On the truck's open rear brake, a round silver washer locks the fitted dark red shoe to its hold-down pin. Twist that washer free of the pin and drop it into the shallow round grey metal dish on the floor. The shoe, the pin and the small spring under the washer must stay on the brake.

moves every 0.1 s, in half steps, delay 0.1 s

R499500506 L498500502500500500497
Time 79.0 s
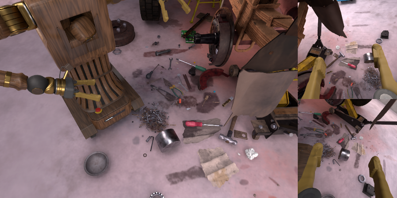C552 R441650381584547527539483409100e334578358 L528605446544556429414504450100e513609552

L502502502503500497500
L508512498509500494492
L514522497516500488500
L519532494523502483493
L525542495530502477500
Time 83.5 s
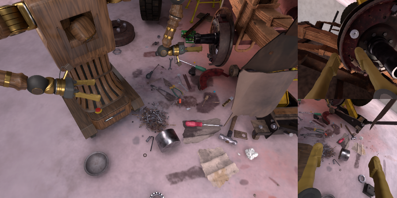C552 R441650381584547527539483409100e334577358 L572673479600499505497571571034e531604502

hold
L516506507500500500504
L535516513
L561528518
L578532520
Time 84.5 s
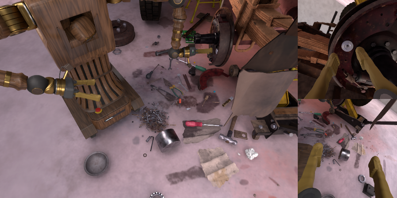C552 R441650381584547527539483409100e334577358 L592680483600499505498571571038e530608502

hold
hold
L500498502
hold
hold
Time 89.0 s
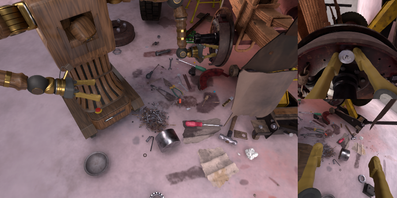C552 R441650381584547527539483409100e334577358 L601681484600499505503593463026e529613512

L488502501448502497500
L490502500448502497500
L490502500449502499500
L490502500449502499500
L490502500449500499500
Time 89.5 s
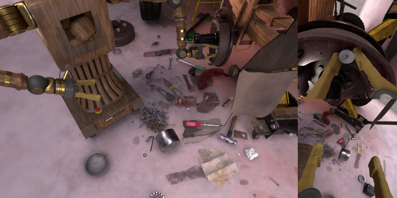C552 R441650381584547527539483409100e334577358 L601681484600498505504574433026e528615514

L490502500448500497500
L490502500453500498500
L490500500465500497500
hold
hold
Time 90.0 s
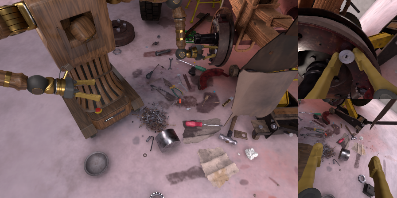C552 R441650381584547527539483409100e334577358 L600682484600498505505552415026e528616515

hold
hold
hold
L490498500
L477500499
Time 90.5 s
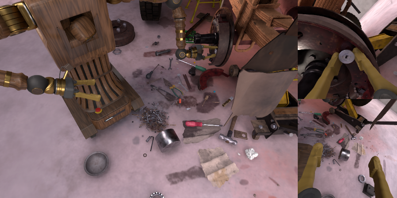C552 R441650381584547527539483409100e334577358 L600682484600498505506552415026e528616515

L458504495498502502500
L445508489499504504500e498510498
L431510482500510508500
L424512478499516515500
L411514466496526521500
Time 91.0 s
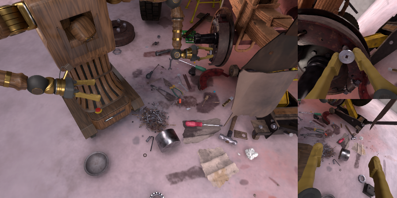C552 R441650381584547527539483409100e334577358 L589684481600502501500551414026e528616517

L401516458496532528500
L391518448497536531500
L385520443497538533500
L382520437495538534500
L380520436495540534500
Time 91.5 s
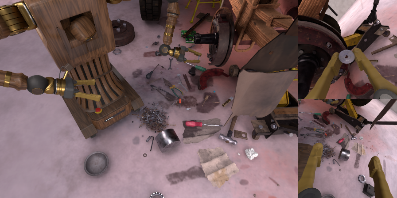C552 R441650381584547527539483409100e334577358 L569688471595522478470546416026e527612524

L379522430495540534500
R504502507500502500493 L376522428495540534500
R516512509505502503500 L375524424495538534500
R531526512510506508485 L377524422495538534500
R550540514517508515500e601510483 L376524418495538534500
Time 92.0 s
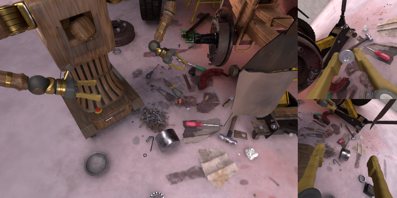C552 R444652381583548528538487408081e336579357 L542693454576543452438531428000e527611523

R563552517525510519481 L378524418495540534500
R572558519529512520500 L383524421495538534500
R555544519522510516500 L416516442497528523500
R530526514 L452508467
hold
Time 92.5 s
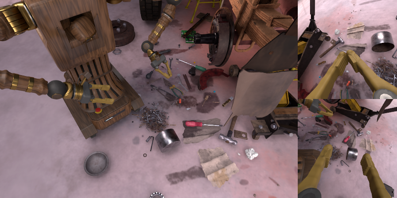C552 R454661382579553530533505406064e354581355 L525696442558553438421517441000e528613516

hold
hold
hold
hold
hold
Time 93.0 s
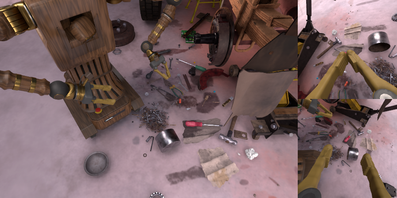C552 R455661382579553530533505406064e354581354 L524696442557553437420517442000e528613516

hold
L491508516505500503510
L482520532508498509500
L471536553516498515500
L461550568519498521509
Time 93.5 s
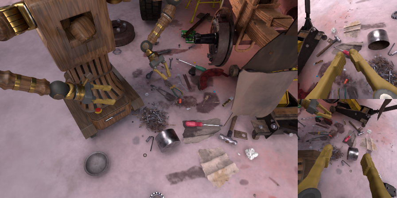C552 R455661382579553530533505406064e354581354 L522699445555557440420516442010e528613517

L454564581523498524500
L448578591526496527508
L444588594531496528500
L444594594531496530508
L444598590531496530500
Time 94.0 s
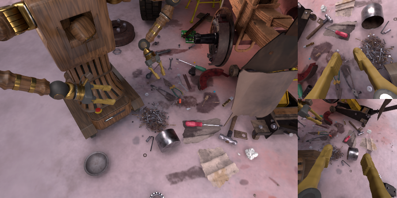C552 R454661382579553530533505406064e354581354 L511716464543578454419511443035e527616519

L445602585531496530507
L445608579531498530500
L446612575531498532500
L450614570531498532500
L453616565531496532500
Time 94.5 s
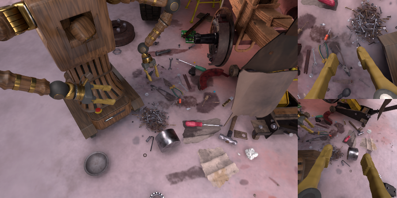C552 R454661382579553530533505406064e354581354 L502736478527592471418507443042e526624513

L455620559531496530500
L458622554531496530500
L461626547533496532500
L464626542531496530500
L470622531524498526500
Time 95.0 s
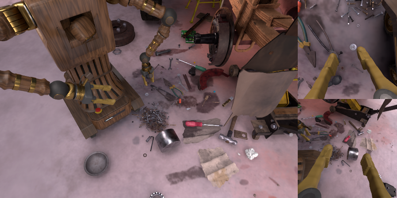C552 R454661382579553530533505406064e354581354 L494761489507599493419502442042e520638501

L474616524516498517500
L481602514
L486586511
L491564506
L495546505
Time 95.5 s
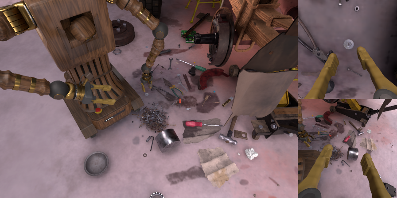C552 R454661382579553530533505406064e354581354 L490781492500600500419500441042e509653495

L496526501
L498512502
hold
hold
hold
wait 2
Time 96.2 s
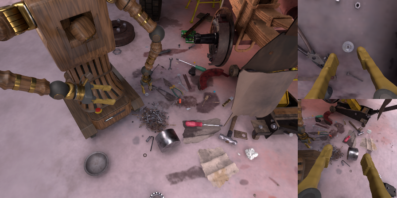C552 R455661382579553530533505406064e354581354 L490785492500600500419500441042e506656495

L500500502
hold
L500500502
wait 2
L498512502500500500495
L497524503
L494536501
L494538501
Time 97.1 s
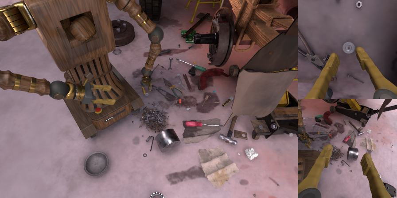C552 R454661382579553530533505406064e354581354 L490788492500600500419500441037e503659495

L496534501
L496528501
L498520502
L498514500
L498508502
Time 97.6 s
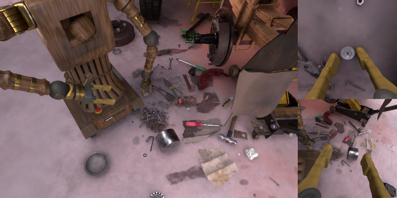C552 R454661382579553530533505406064e354581354 L489794492500600500419500441037e497664495

L498504502
hold
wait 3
L498502502500500500490
hold
hold
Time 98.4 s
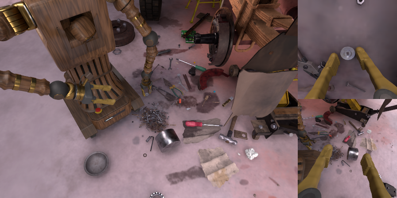C552 R454661382579553530533505406064e354581354 L489794492500600500419500441028e497664495

hold
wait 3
L501498504
L501494504
L501486504
L501476504
